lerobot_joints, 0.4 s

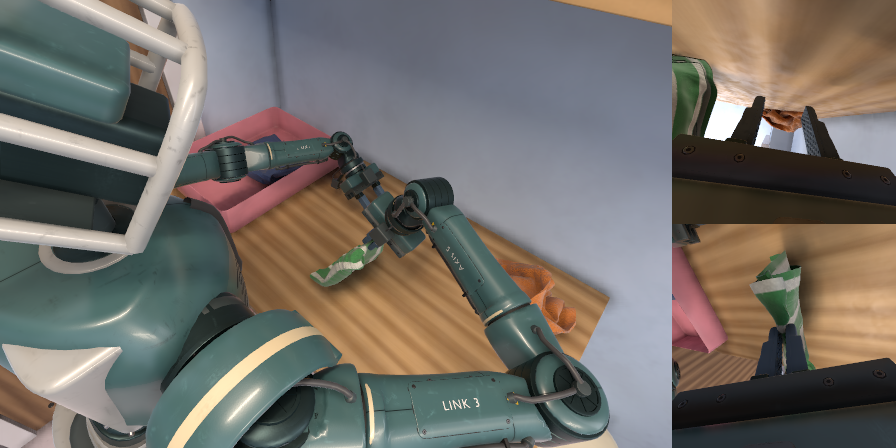R joints 77 42 -75 111 -87 73 66, 425 -61 916, 1 46 -89, 0 -89 -46, 7. L joints 64 15 -63 37 -65 71 93, 608 45 805, -3 -81 -58, 100 -3 0, 45. Torso joints 331. Base. Camera 19 -340 1475, 50 47 -72, 70 -72 2
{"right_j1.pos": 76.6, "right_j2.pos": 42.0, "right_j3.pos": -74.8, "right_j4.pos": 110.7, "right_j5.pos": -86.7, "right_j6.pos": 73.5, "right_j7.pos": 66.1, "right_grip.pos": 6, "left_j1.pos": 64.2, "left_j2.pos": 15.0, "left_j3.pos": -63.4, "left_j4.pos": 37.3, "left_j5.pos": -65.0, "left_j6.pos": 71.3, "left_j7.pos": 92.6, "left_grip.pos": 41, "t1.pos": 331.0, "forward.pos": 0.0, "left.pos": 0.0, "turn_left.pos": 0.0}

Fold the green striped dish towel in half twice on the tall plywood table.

{"right_j1.pos": 76.2, "right_j2.pos": 42.6, "right_j3.pos": -74.8, "right_j4.pos": 110.8, "right_j5.pos": -86.8, "right_j6.pos": 73.3, "right_j7.pos": 65.4, "right_grip.pos": 4, "left_j1.pos": 64.2, "left_j2.pos": 15.0, "left_j3.pos": -63.4, "left_j4.pos": 37.3, "left_j5.pos": -65.0, "left_j6.pos": 71.2, "left_j7.pos": 92.7, "left_grip.pos": 41, "t1.pos": 331.1, "forward.pos": -0.1, "left.pos": 0.0, "turn_left.pos": 0.0}
